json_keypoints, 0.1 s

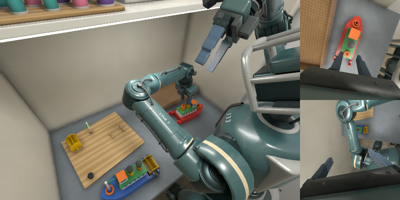R 196 159 543, -5 54 -84, 24 -81 -54, 110. L 392 -61 161, -5 -22 -97, -100 -3 5, 40. Base. Camera 18 450 710, 60 -42 -68, -56 -83 2
{"right": {"points": [202.1, 93.6, 644.2, 180.5, 211.2, 578.3, 212.0, 106.0, 508.6]}, "left": {"points": [397.3, -34.9, 277.5, 361.8, -62.3, 162.2, 421.8, -60.6, 159.0]}, "base": [0.0, 0.0, 0.000]}

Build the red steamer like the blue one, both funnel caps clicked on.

{"right": {"points": [202.0, 94.4, 644.1, 180.5, 211.8, 578.1, 212.0, 106.6, 508.5]}, "left": {"points": [398.4, 30.6, 272.0, 359.1, -0.6, 159.0, 417.4, 11.9, 151.2]}}
